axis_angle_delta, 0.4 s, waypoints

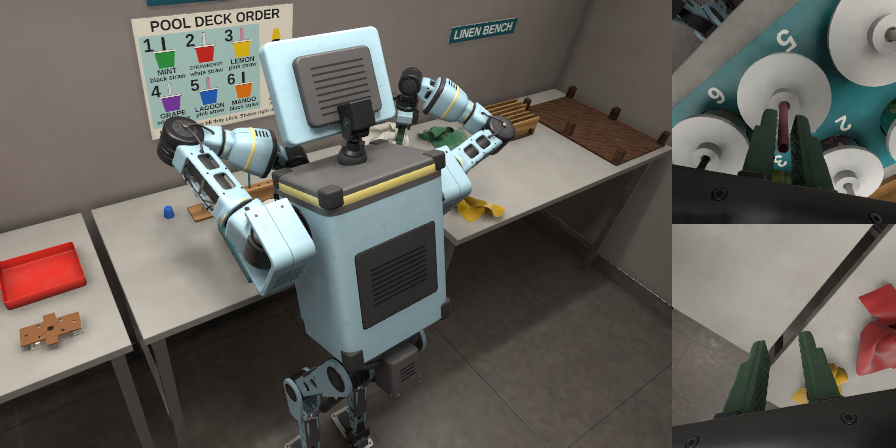R 334 -411 264, 0 0 -100, 74 -68 0, 26. L 283 31 141, 0 -1 -100, 82 57 0, 14. Base. Camera -671 648 1086, 59 -49 -64, -58 -81 9

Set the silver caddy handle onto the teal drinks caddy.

right position: 0.0 0.0 0.0
left position: 0.0 0.0 0.7; rotation: -0.61 0.78 0.12 0.1; gripper: 2.6
base: 0.0 0.0 0.0
